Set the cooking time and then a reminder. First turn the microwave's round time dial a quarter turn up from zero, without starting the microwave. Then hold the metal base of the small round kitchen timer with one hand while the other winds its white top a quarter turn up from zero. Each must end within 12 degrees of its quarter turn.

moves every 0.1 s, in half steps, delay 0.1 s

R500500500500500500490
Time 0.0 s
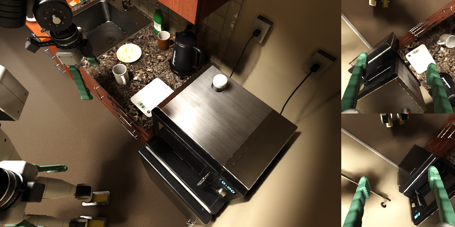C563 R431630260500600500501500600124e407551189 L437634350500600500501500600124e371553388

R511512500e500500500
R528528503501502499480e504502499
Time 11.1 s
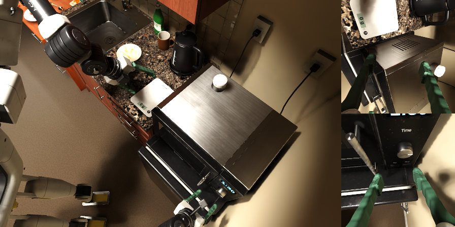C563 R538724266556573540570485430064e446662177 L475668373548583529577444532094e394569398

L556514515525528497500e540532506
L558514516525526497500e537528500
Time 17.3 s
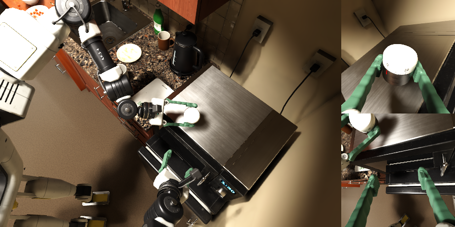C563 R508678295518573566575533443085e451644189 L523677338597524501487553416059e425606398

R477426531501494507500e503420523 L444502426527520502500e509510494
R481430538500496503500e500416528 L444496426523516500500e513504487
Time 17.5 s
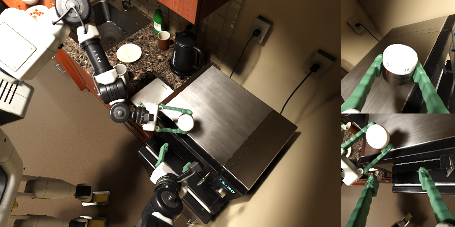C563 R505670298515572567576536445088e451636191 L518677330597525496481562424059e425606398

R488456540499498501500e496436532 L454498442514510500500e517502483
R494480537e496464532 L468494459e514500486
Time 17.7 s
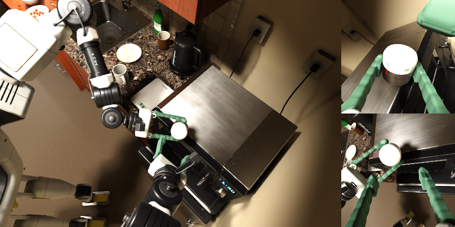C563 R504663302514573567576536446088e451627194 L512676323596525493477567430059e427607396

R498500521 L483498477500502500500e507504493
Le500502500
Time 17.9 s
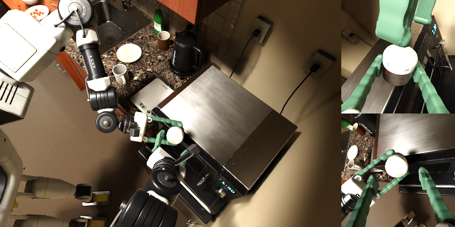C563 R503662306513573567576536446088e451623198 L509676319596525492476568431059e428607395

hold
hold
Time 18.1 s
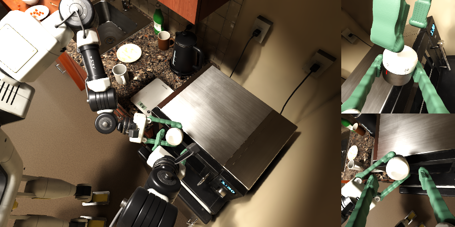C563 R503662306513573567576536446088e451623198 L509676319596525491476568431059e429607394

hold
hold
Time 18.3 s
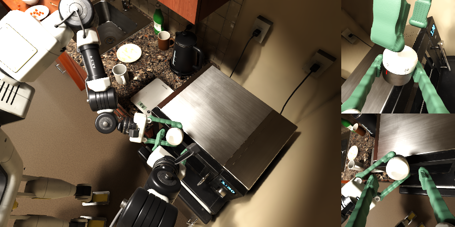C563 R503662306513573567576536446088e451623198 L509676319596525491476568431059e429607395

R503516514499500499500
R507532530
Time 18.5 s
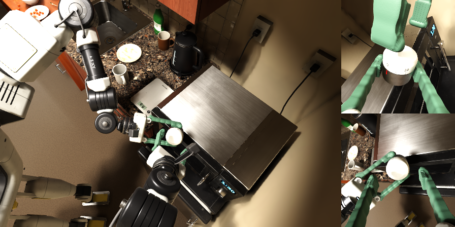C563 R503662306514573567576536446088e451623198 L508676319596525491476568431059e429607395

R505538537
R505532531
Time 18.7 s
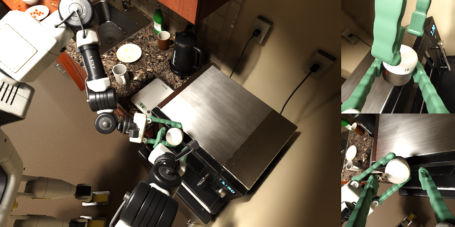C563 R504666310514573567576535446088e450624201 L509676319596525491476568431059e429607394

R504522521
R501512513
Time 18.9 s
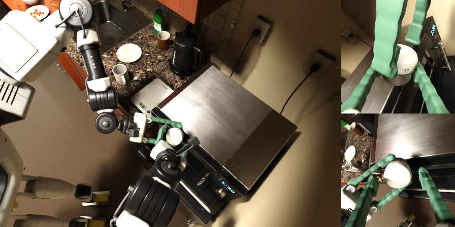C563 R505669313513573567576536446088e450625205 L509676319596525491476568431059e429607394

hold
R499502501
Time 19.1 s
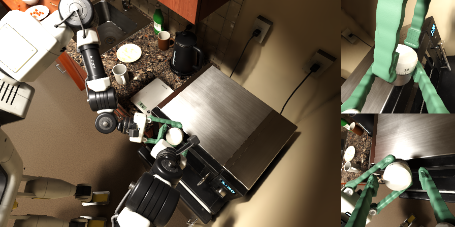C563 R505670314514573567576535446088e450626206 L509676319596525491476568431059e429607394

R500502500499500501460 L500500500
R500500500499500501460
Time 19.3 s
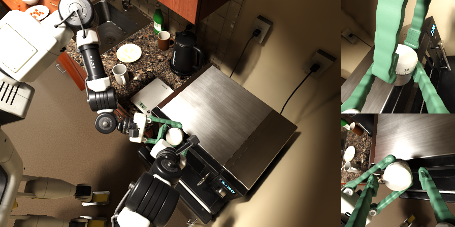C563 R505670314514573567576535446088e450626206 L509676319596525491476568431059e429607394

R500498500500500500460
R500500500500500500460
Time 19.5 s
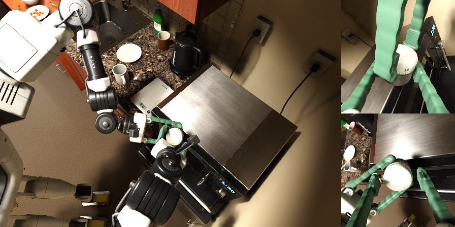C563 R505670315513574566576536446074e450626207 L509676319596525491476568431059e429607394

R500500500500500500460
R500500500500500500490
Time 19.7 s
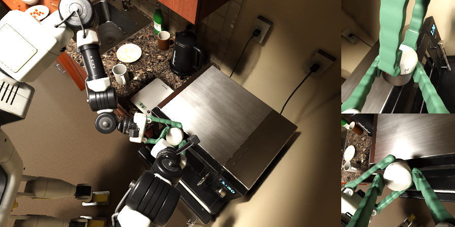C563 R505670314513574566576536446061e450626207 L509676319596526491476568431059e429607394

R500500500501504501490
R500500500504520518490
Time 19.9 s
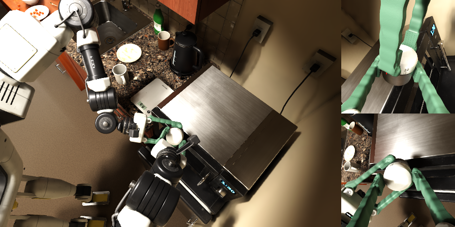C563 R505670314513574566576536445060e450626207 L509676319596526491476568431059e429607394

R500500500508542537500
R500500500511560554500
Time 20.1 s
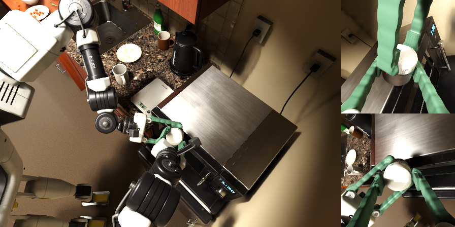C563 R505670314513573567567543439060e450626207 L509676319596526491476568431059e428607395

R500500500512570564500
R500500500514574568500
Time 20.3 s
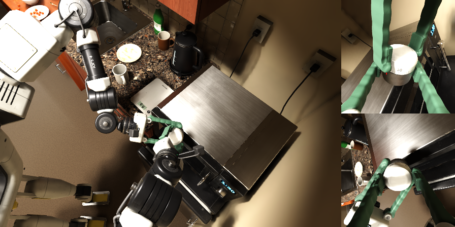C563 R505670314514573567540557429060e450628208 L509676319596526491476568431059e428607395

R500500500514576568500
R501498499514576568500
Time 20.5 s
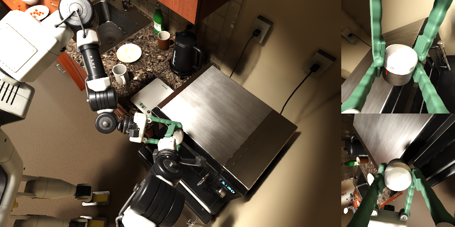C563 R505671315513573567504567426060e450631209 L509676319596526491475568431059e428608395

R501500499514572565500
R500500500511560554500e499504507
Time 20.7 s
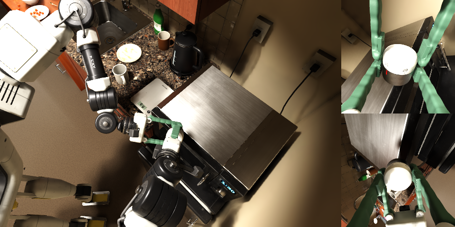C563 R505670314514573567467567433060e449633210 L509676319596526491476568431059e428607395

R500500500507546541500e500492500 Le501496496
R501498499504526524500
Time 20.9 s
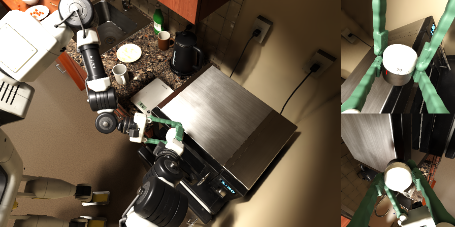C563 R505670315514573567443561445060e449634211 L509676319596526491476568431059e429607394

R499502499
hold
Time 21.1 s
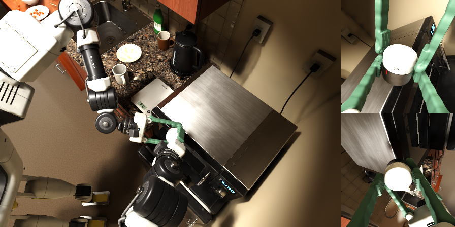C563 R505671314513573567435557450060e449633211 L509676319596526491475568431059e429607395

hold
R500500500500500500527
hold
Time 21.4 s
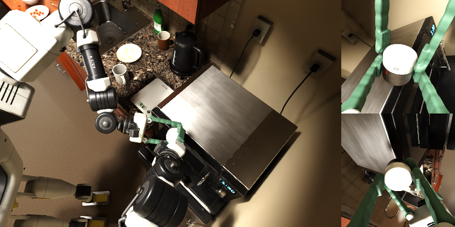C563 R505670314513573567435557450060e449633211 L509676319596526491476568431059e429607394

hold
hold
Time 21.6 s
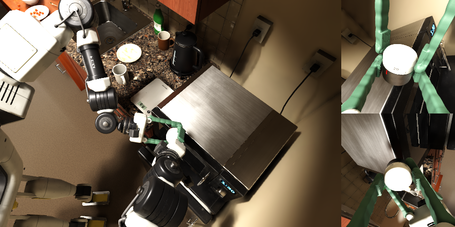C563 R505670314513573567435557450063e449633211 L509676319596526491476568431059e429607394

hold
hold
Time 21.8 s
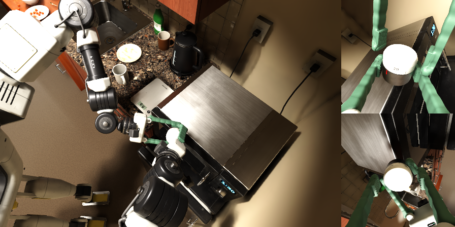C563 R505670314513573567435557450087e449633211 L509676319596525491476568431059e429607394

R499496499
R497484486e504486482
